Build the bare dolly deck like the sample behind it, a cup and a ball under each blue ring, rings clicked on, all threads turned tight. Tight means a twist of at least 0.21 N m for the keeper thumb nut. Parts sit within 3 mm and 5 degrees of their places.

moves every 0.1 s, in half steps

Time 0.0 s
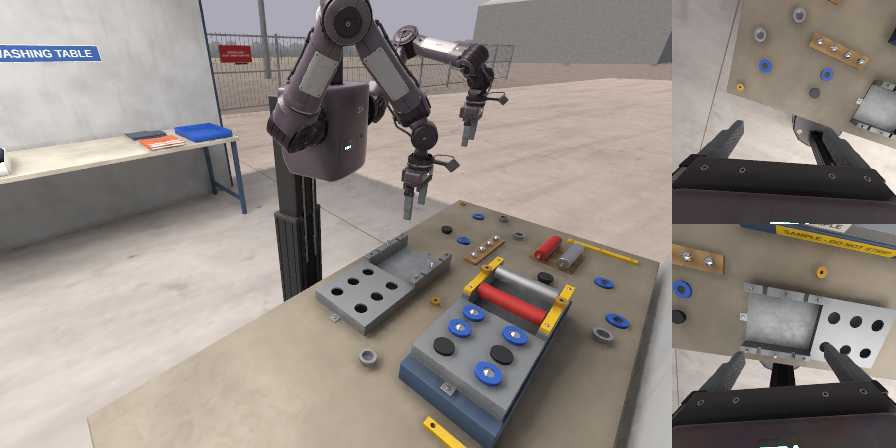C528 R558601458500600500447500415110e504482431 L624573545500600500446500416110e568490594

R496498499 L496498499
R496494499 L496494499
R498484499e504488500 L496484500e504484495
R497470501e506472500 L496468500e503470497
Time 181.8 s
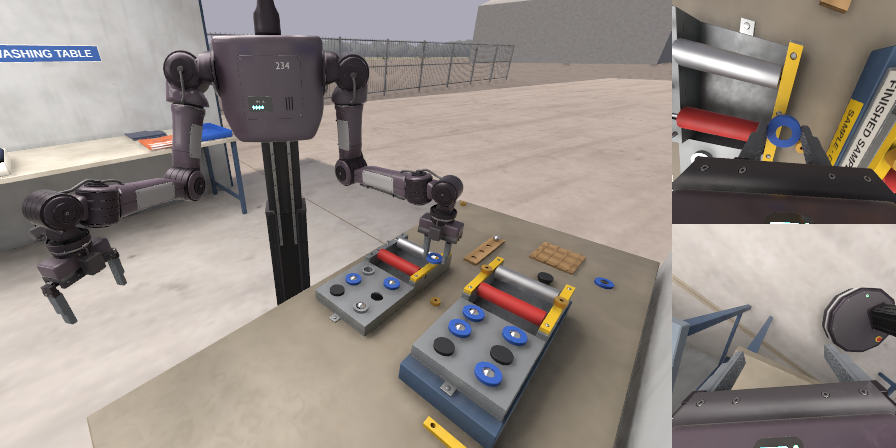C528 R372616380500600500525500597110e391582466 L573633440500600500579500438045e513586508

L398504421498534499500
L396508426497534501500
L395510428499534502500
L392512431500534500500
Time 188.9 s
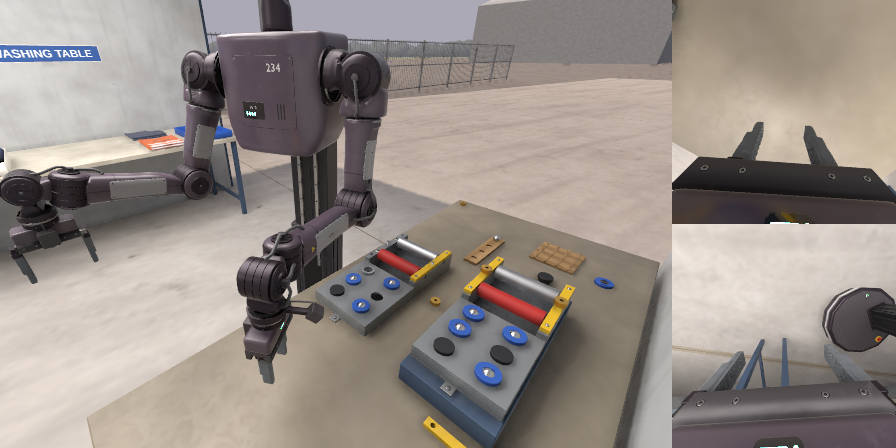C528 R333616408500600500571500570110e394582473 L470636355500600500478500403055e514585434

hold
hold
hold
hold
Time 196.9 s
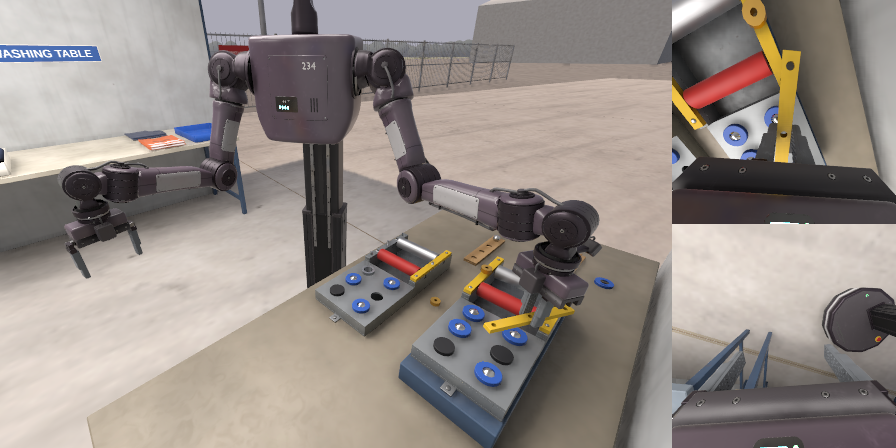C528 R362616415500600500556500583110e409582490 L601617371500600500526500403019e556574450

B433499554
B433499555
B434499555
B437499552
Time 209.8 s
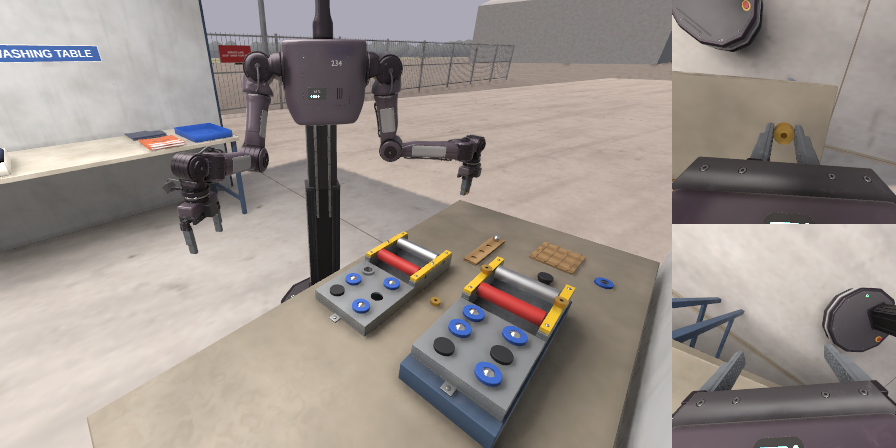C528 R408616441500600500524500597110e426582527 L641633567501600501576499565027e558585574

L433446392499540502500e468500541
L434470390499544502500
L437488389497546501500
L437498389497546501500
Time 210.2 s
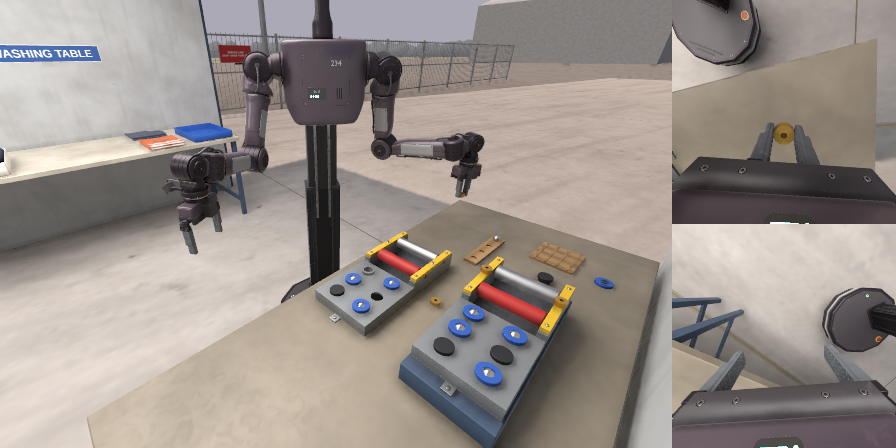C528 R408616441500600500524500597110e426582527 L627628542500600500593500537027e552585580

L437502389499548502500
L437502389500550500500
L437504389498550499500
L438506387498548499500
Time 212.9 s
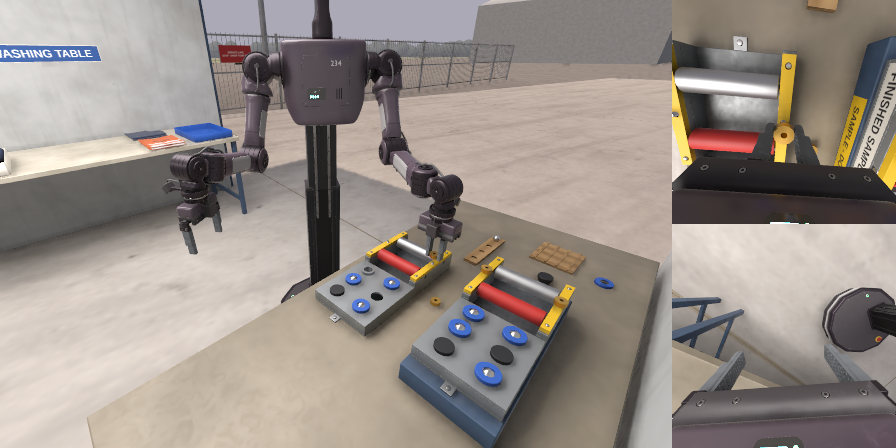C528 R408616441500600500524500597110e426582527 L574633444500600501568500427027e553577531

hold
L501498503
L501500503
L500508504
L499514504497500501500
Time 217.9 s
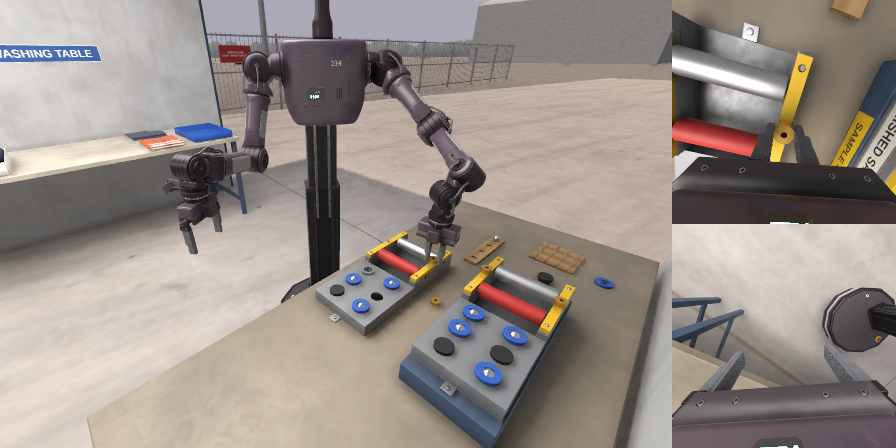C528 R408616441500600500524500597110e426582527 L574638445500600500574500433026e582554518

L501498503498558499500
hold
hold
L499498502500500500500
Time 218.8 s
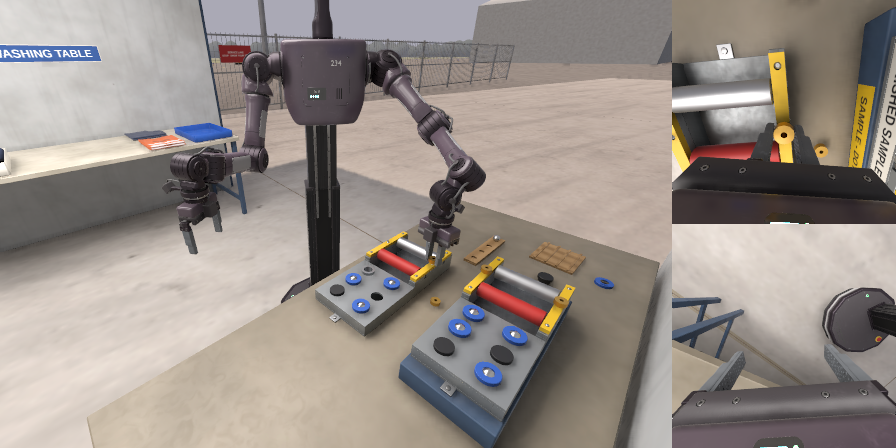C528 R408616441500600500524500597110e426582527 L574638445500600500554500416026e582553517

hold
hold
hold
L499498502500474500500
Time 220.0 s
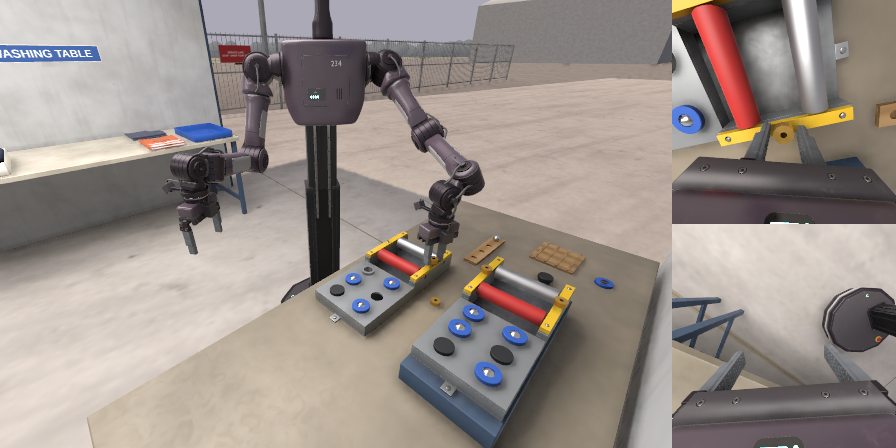C528 R408616441500600500524500597110e426582527 L573638445500600500586500551036e578560520

L499498502500386500500
L499500504500388500500e475520507
L501498503500388500500
L499498504500386500500
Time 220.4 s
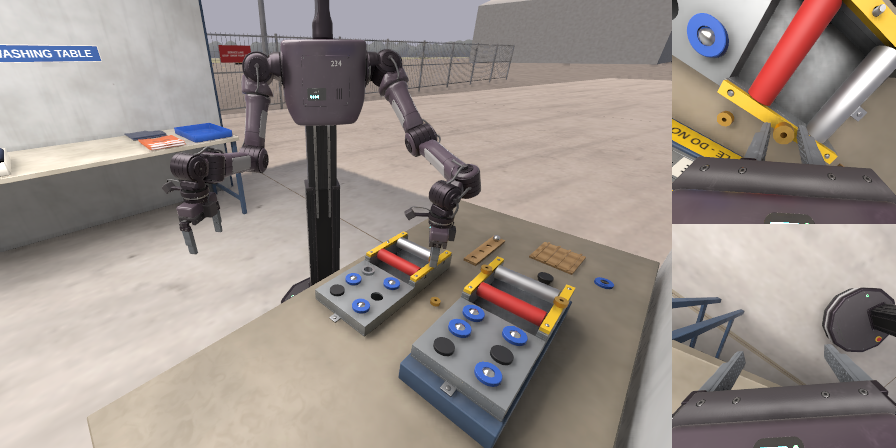C528 R408616441500600500524500597110e426582527 L574638445500600500517500599036e573565522

L499496502500386500500
L500498504500388500500
L500498504500388500500e465526518
L499498504500386500500
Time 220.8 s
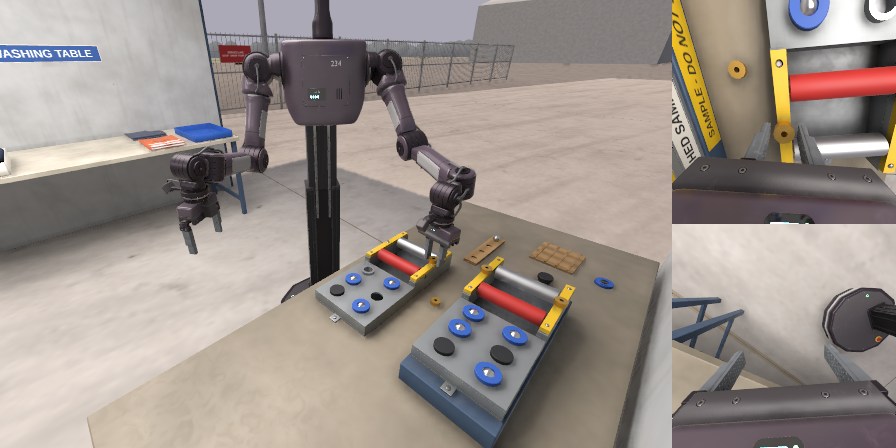C528 R408616441500600500524500597110e426582527 L574638445499600500436500577036e566571526

L499498504500386500500
L499498502501388498500
L499498502501388498500
L501498503500388500500
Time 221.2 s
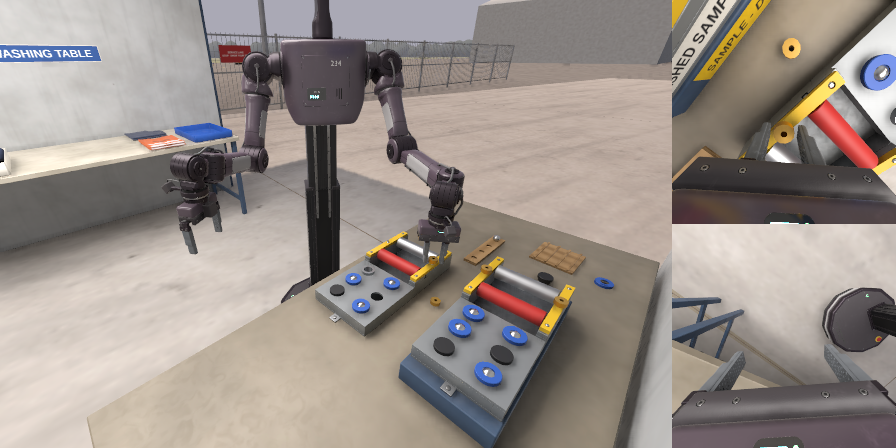C528 R408616441500600500524500597110e426582527 L573638445500600500400500501036e559575530

L501498503498388499500
L501498503498388499500
L499500502500388500500
L500498500500388500500
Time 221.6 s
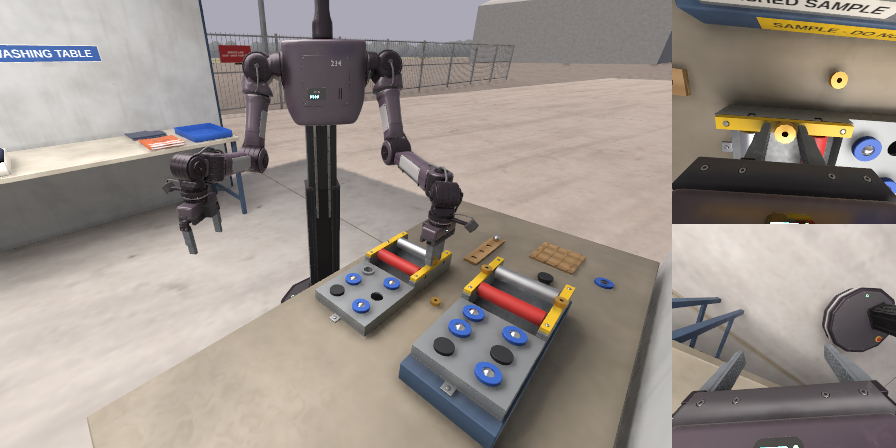C528 R408616441500600500524500597110e426582527 L573638445500600500434500425036e555577533

L499498502500388500500
L501500503500386500500
L501498503500386500500
L501498503500388500500
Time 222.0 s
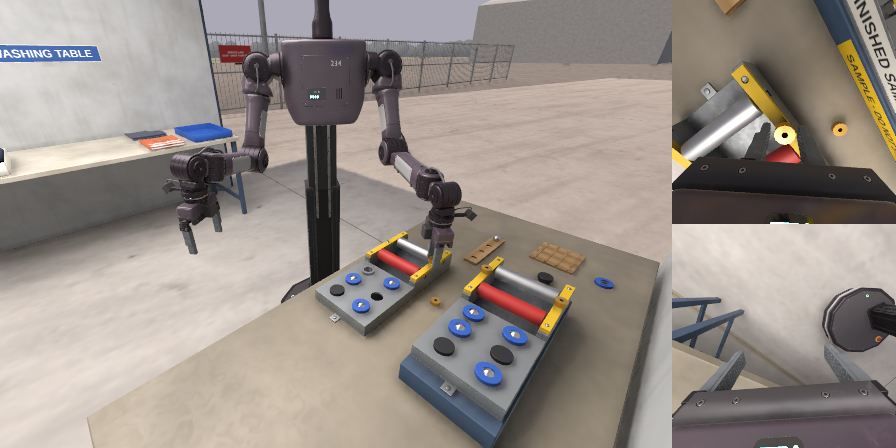C528 R408616441500600500524500597110e426582527 L574638445499600500514500401036e553578533

L499498502500388500500
L499498502500388500500
L501498503500388500500
L501498503500412500479e496490483
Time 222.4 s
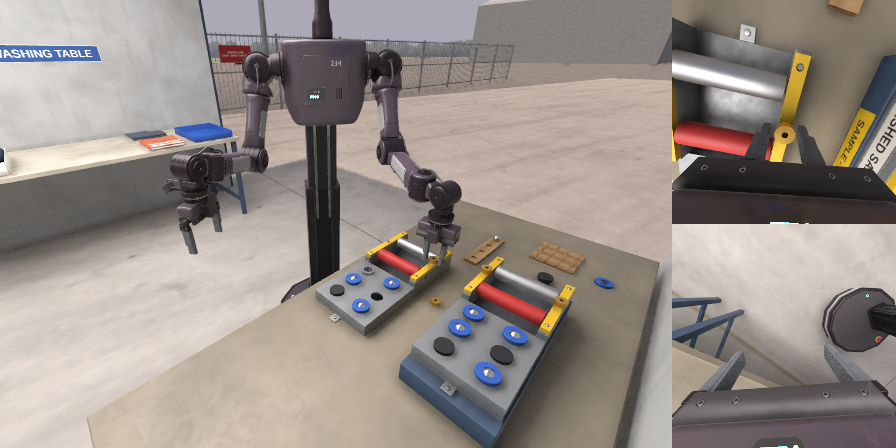C528 R408616441500600500524500597110e426582527 L573638445499600499578500437036e550576531

L501500503501458498500
L501498503501490498500
L501498503500500500500
hold
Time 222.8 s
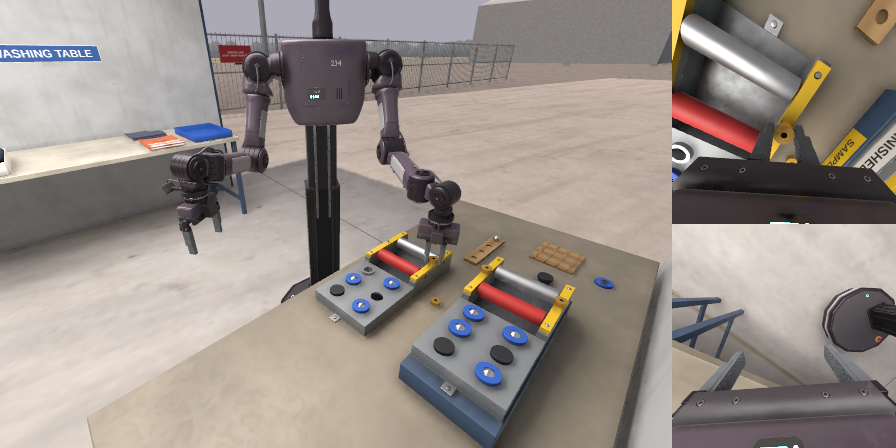C528 R408616441500600500524500597110e426582527 L574638445500600500593500463027e550576530

hold
L500498504500526500500
L500498504500572500500
L500498504500604500500
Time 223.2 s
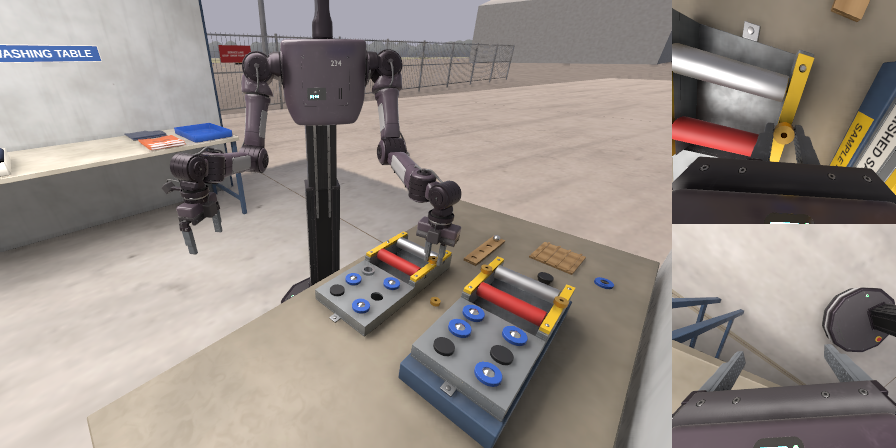C528 R408616441500600500524500597110e426582527 L574638445500600499574499433027e551577531

L500498504500614500500
L500498504500614500500
L500498504500614500500
L500498504500616500500
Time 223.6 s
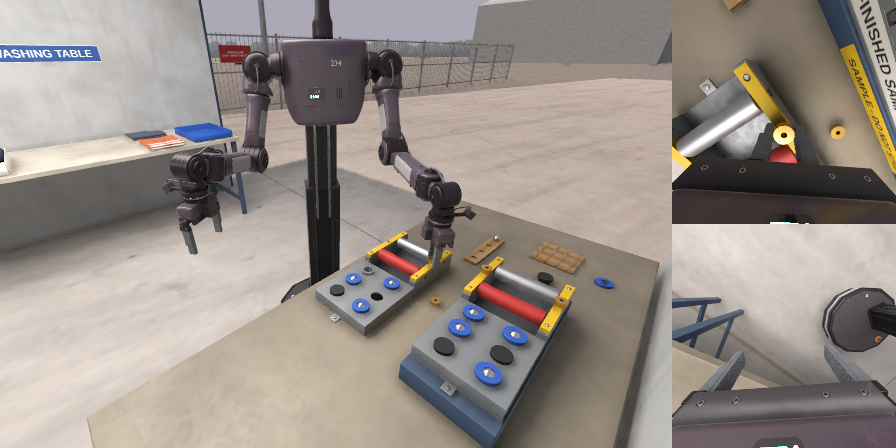C528 R408616441500600500524500597110e426582527 L574638445500600500498500400027e553578534

L500498504500616500500
L500498504500614500500
L500498504500614500500
L500498504498616499500
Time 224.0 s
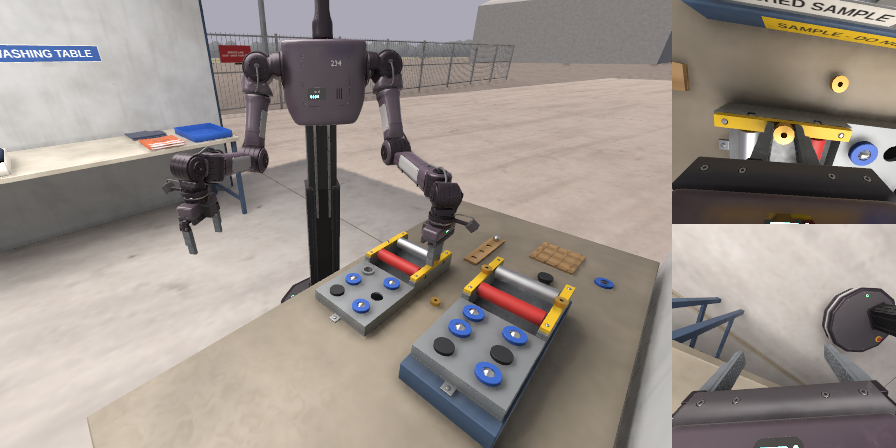C528 R408616441500600500524500597110e426582527 L573638445500600500423500436027e555577533

L500498504498616499500
L500498504500616500500e527484476
L500498504501614498500
L500498504501614498500
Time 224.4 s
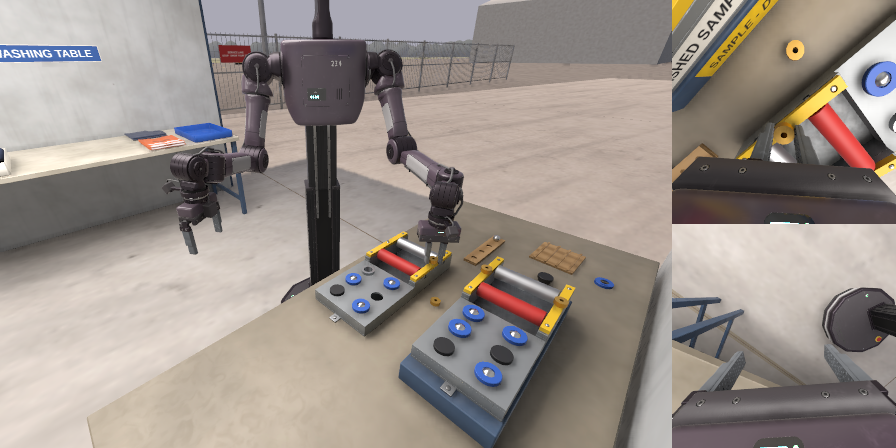C528 R408616441500600500524500597110e426582527 L573638445500600500401500517027e559575530

L500498504500616500500
L500498504498616499500
L500498504499614497500
L501498503501614498500
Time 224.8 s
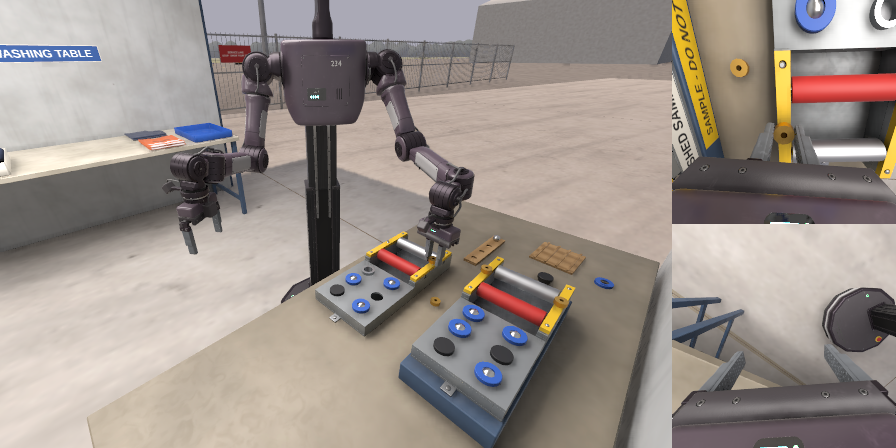C528 R408616441500600500524500597110e426582527 L573638445500600500441500580027e566571526

L501498503500614500500
L501498503498614499500
L501498503498614499500
L501498503498614499500
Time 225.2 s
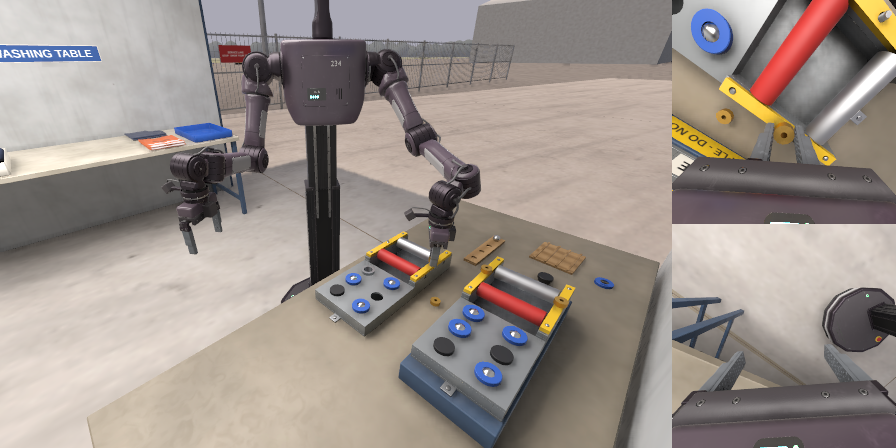C528 R408616441500600500524500597110e426582527 L573638445500600500534500594027e574564522

L501498503498612499500
L501498503498612499500
L501498503498614499500
L501498503498614499500e511482489
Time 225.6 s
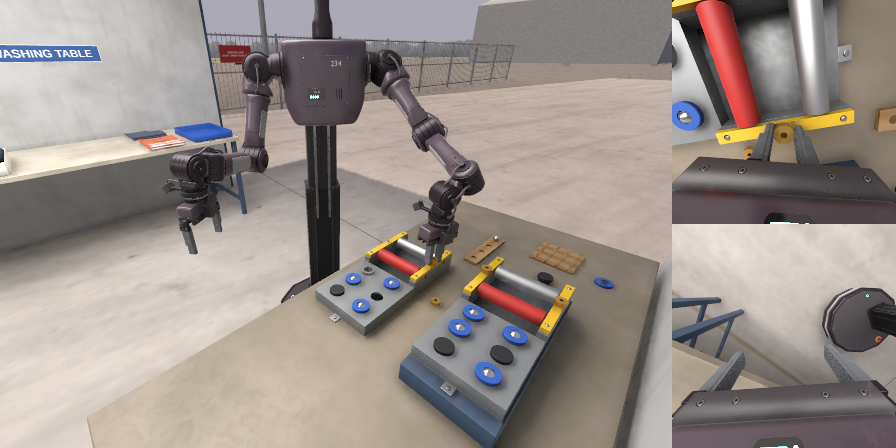C528 R408616441500600500524500597110e426582527 L573638445500600500593500536027e578559520

L501498503498612499500
L501498503498614499500
L499498502498614499500
L499498502500614500500
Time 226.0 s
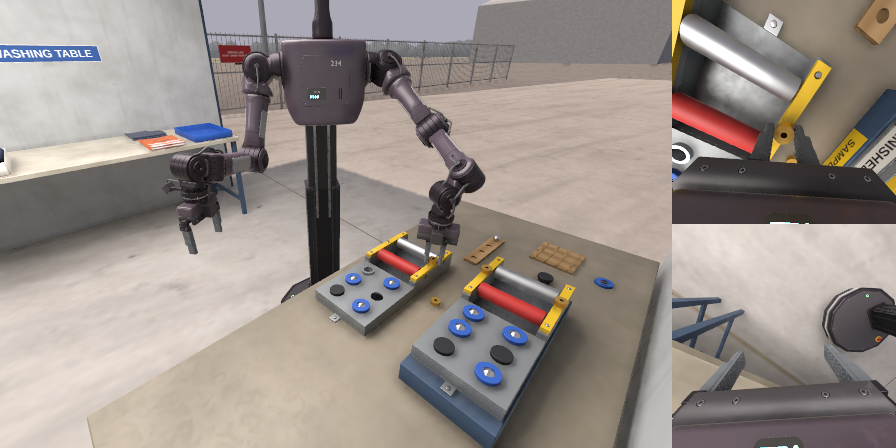C528 R408616441500600500524500597110e426582527 L574638445500600500588500453027e581556518

L499498502500614500500
L501498503498588499500e501490492
L501496503500542500500
hold
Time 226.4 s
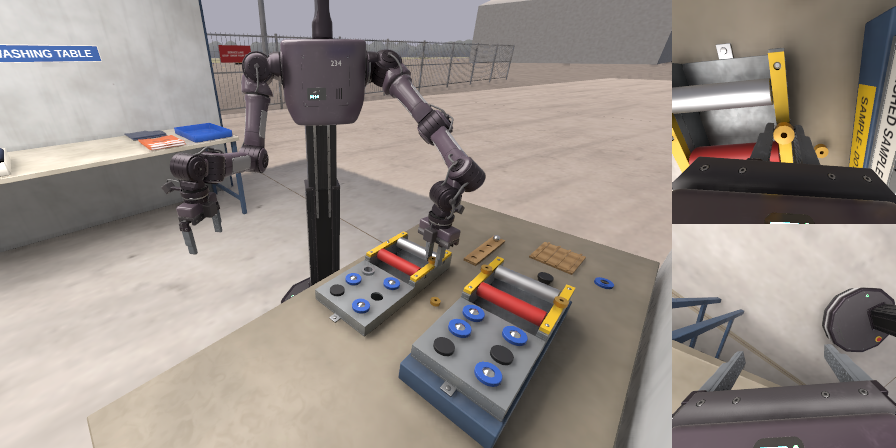C528 R408616441500600500524500597110e426582527 L574638445500600500554500416027e583553517

hold
L499496502498498499510
L499496502498498499509
L499496502500500500500
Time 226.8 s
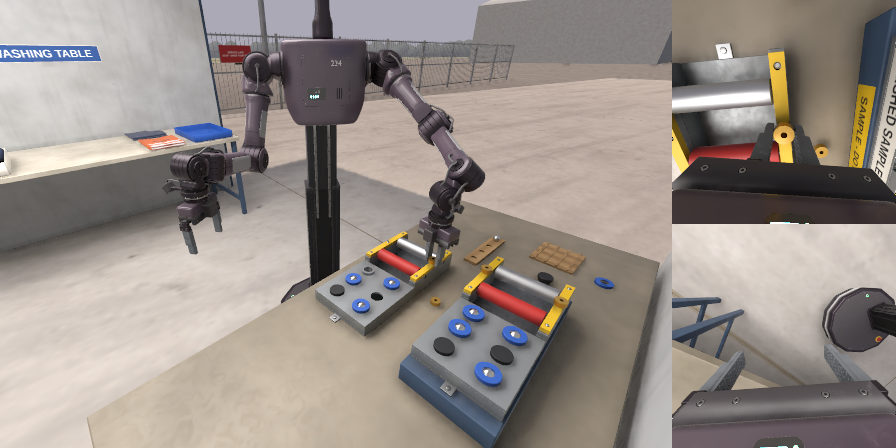C528 R408616441500600500524500597110e426582527 L574638445500600500554500416027e583553518

hold
hold
L500498504
L500500504500492500500
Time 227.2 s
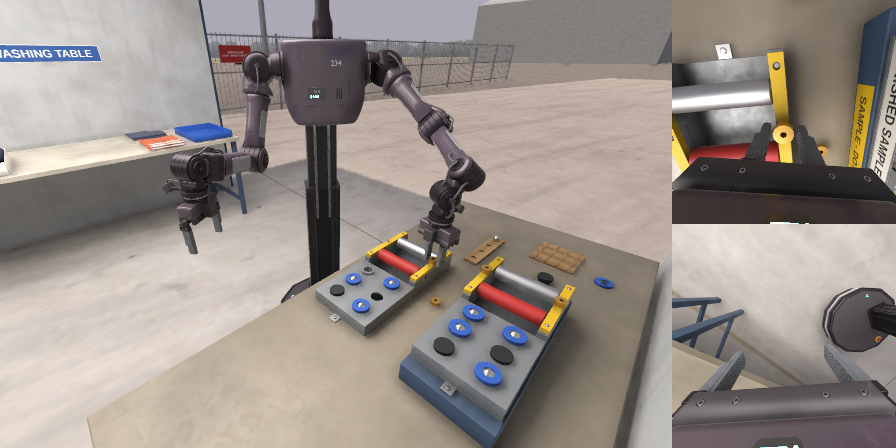C528 R408616441500600500524500597110e426582527 L574638445500600500555500416036e583553517

L499498504500452500500
L499496504500410500500
L499496504500390500500
L499498504500386500500
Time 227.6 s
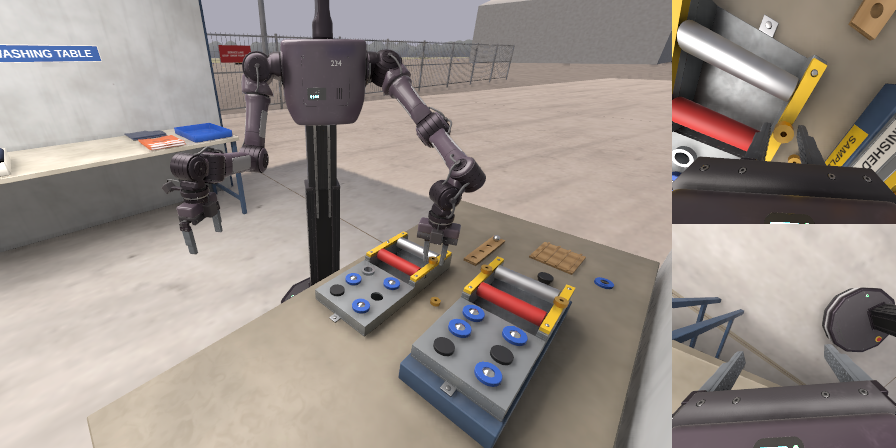C528 R408616441500600500524500597110e426582527 L574638445500600500595500468036e581555518

L499498504500386500500e483518504
L499498504500386500500
L499498504500386500500
L501498503500386500500
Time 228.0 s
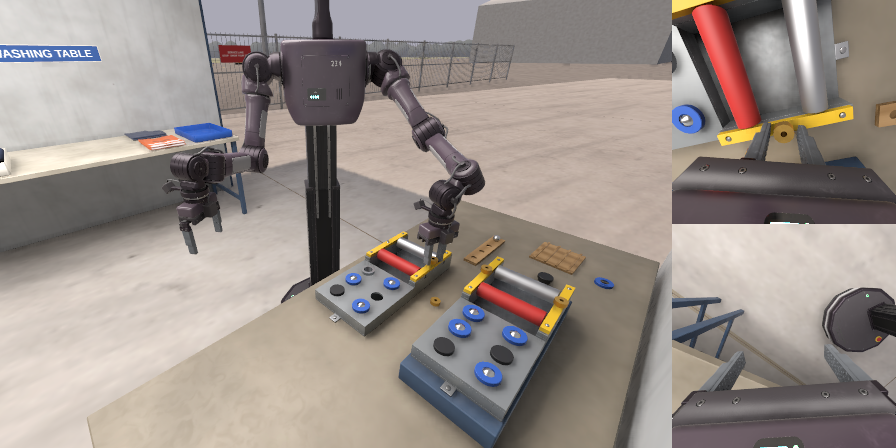C528 R408616441500600500524500597110e426582527 L573638445500600500586500551036e579559520

L500498504500386500500e478518506
L500498504500388500500
L499500504500388500500
L499498502500386500500
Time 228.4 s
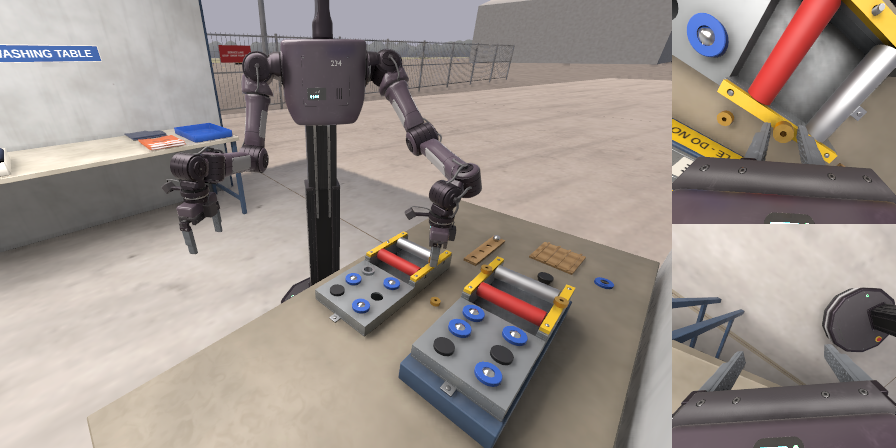C528 R408616441500600500524500597110e426582527 L574638445500600500517500599036e574564522

L499498502500386500500e470524510
L499498502500388500500
L499498504500386500500
L500496504500386500500
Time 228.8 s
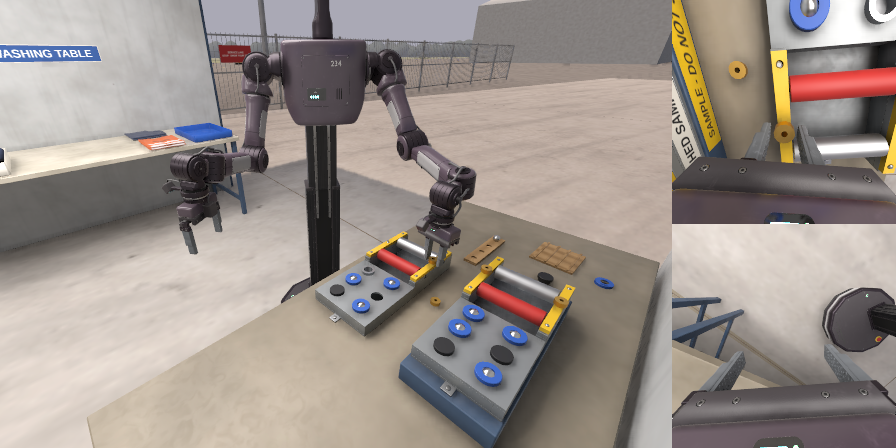C528 R408616441500600500524500597110e426582527 L574638445499600500445500583036e567569525

L500498504500388500500
L499498502500388500500
L499498502500388500500
L499498502501388498500
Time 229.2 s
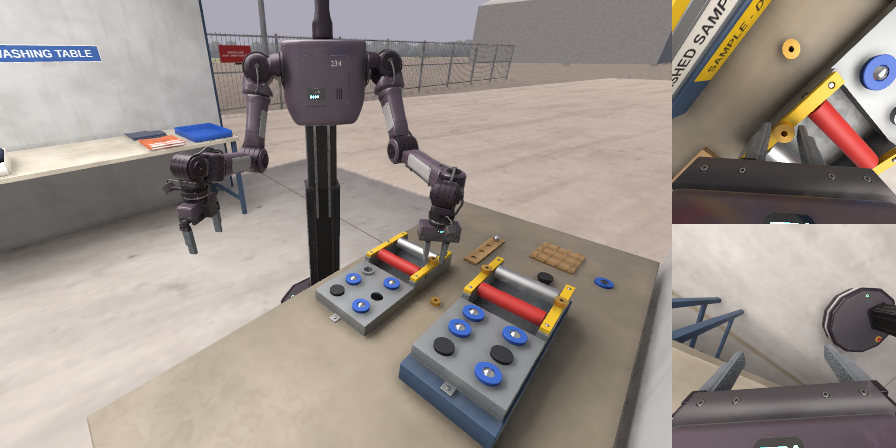C528 R408616441500600500524500597110e426582527 L574638445499600500400499502036e560574530

L501500503501388498500
L499500502500386500500
L501498503500386500500
L499498502500388500500
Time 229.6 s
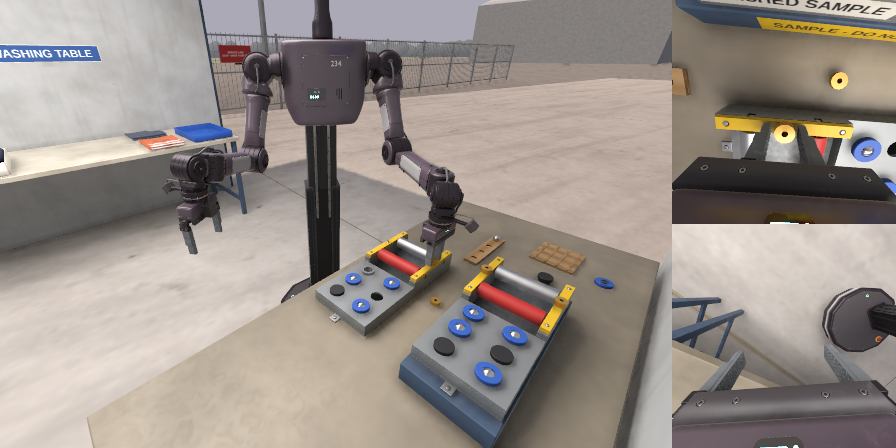C528 R408616441500600500524500597110e426582527 L573638445499600500434500425036e556577533

L499498502498388499500
L501498503498388499500
L501500503500388500500
L499498502500388500500
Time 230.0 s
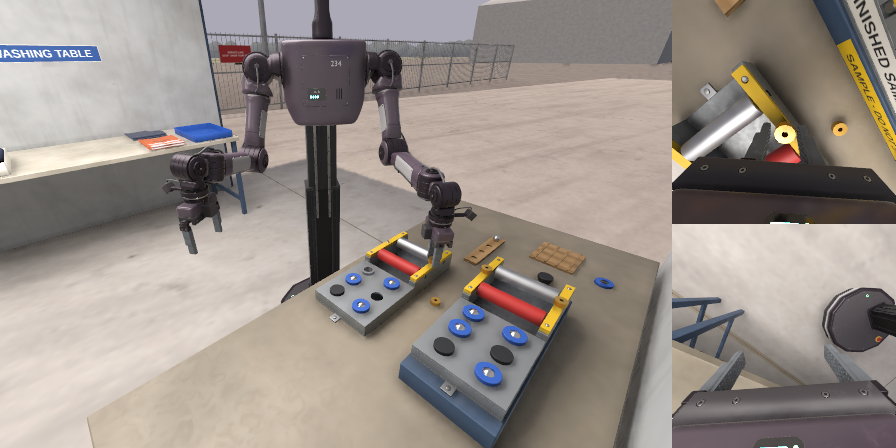C528 R408616441500600500524500597110e426582527 L573638445500600500514500401036e553578534

L501498503500386500500
L501498503500386500500
L501498503500388500500
L499498502500396500480
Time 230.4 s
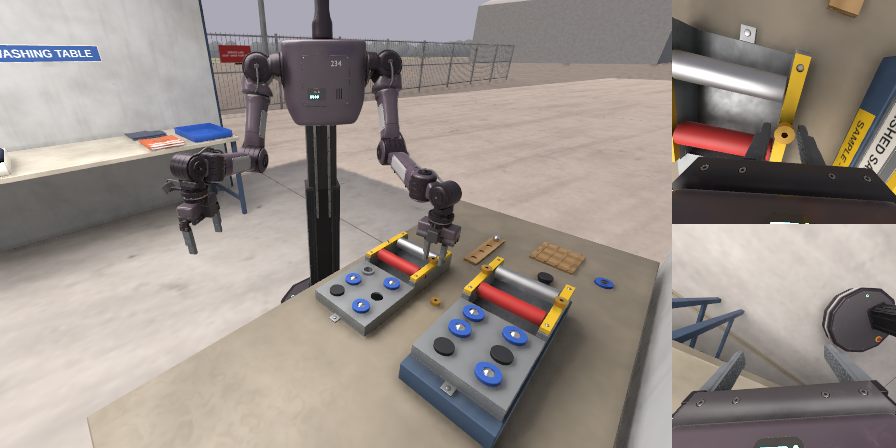C528 R408616441500600500524500597110e426582527 L573638445500600499584500445036e551577532

L499498502500436500500
L501498503502478501500
hold
L503498503500500500500
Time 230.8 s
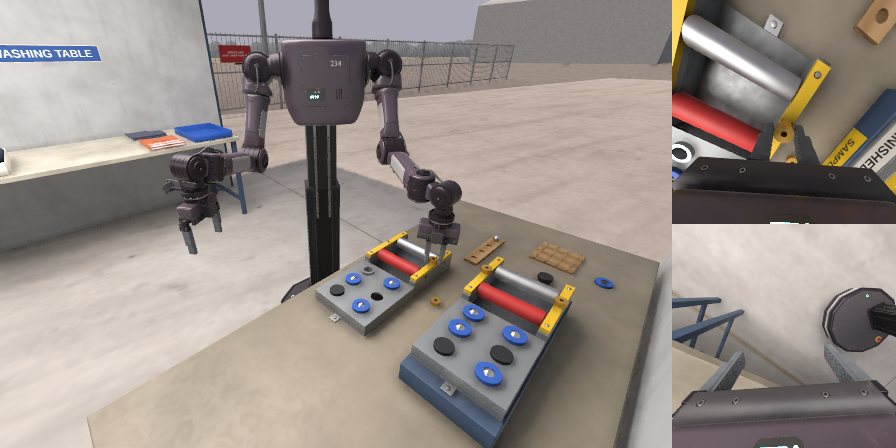C528 R408616441500600500524500597110e426582527 L574638445500600500593500462027e550576530

hold
L500500504500508500500
L500500504500548500500
L500500504498592499500
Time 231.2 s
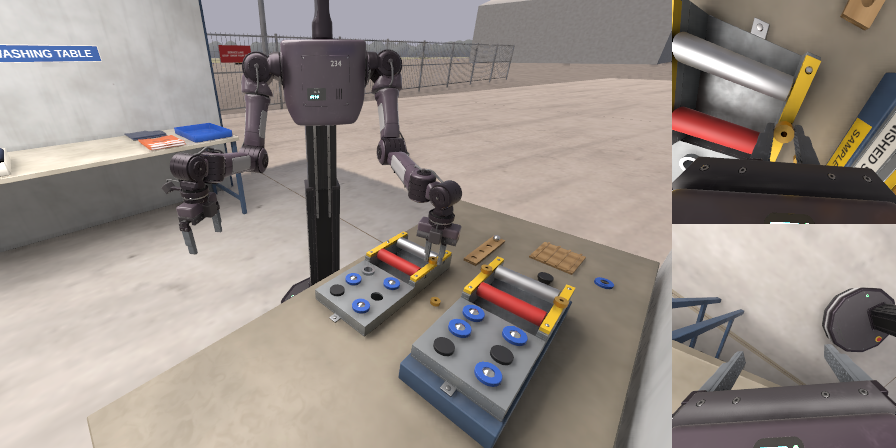C528 R408616441500600500524500597110e426582527 L573638445500600500581500441027e551576530

L500500504498610499500
L500500504501614498500
L500500504501616498500
L500500504500616500500
